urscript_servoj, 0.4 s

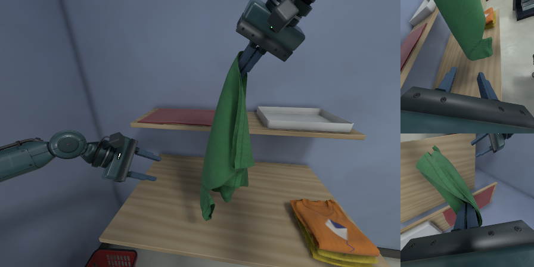R joints 149 19 -120 74 -35 63 43, 511 -21 1357, 42 46 -78, -14 88 45, 3. L joints 85 76 -80 116 113 -43 -76, 478 201 1093, 44 -70 -56, -78 1 -62, 49. Torso joints 413. Base. Head 8 24. Camera 121 13 1376, 90 13 -41, 14 -99 0
servoj([2.6091, 0.3347, -2.1021, 1.2933, -0.6056, 1.1067, 0.7544]) # right
rq_move(249) # right
servoj([1.4805, 1.3203, -1.3945, 2.0220, 1.9740, -0.7483, -1.3211]) # left
rq_move(142) # left
set_torso([0.413])
set_base([0.000, 0.000, 0.0000])
set_head([0.1384, 0.4196])

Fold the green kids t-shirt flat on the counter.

servoj([2.6066, 0.3261, -2.1085, 1.2864, -0.5990, 1.0976, 0.9784]) # right
rq_move(251) # right
servoj([1.4780, 1.3201, -1.3960, 2.0219, 1.9732, -0.7453, -1.3230]) # left
set_torso([0.415])
set_base([0.000, 0.000, 0.0001])
set_head([0.1376, 0.4210])
